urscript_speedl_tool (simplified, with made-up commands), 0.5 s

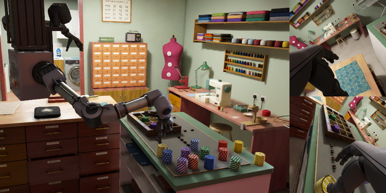R 102 536 1309, 0 100 0, 19 0 98, 59, tips 15 10 124, 24 84 125, 5 84 125, -11 40 66, -27 38 59. L -533 167 2093, 0 100 0, -82 0 -57, 96, tips 15 12 123, 26 -105 124, 5 -106 125, -16 -106 122, -40 -102 103. Base. Camera 1545, 1 24 97, 100 -3 0

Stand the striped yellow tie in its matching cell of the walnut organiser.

right: speedl(in_tool([-0.012, -0.035, 0.014, 0.00, 0.00, -0.01]), a=5)
right: rq_move(99)
right: set_thumb([0.000, 0.000, 0.000])
right: set_index([0.000, 0.000, 0.000])
right: set_middle([0.000, 0.000, 0.000])
right: set_ring([0.000, 0.000, 0.000])
right: set_little([0.000, 0.000, 0.000])
left: speedl(in_tool([0.000, 0.000, 0.000, 0.00, 0.00, 0.00]), a=5)
left: rq_move(0)
left: set_thumb([0.000, 0.000, 0.000])
left: set_index([0.000, 0.000, 0.000])
left: set_middle([0.000, 0.000, 0.000])
left: set_ring([0.000, 0.000, 0.000])
left: set_little([0.000, 0.000, 0.000])
set_base([0.000, 0.000, 0.000])
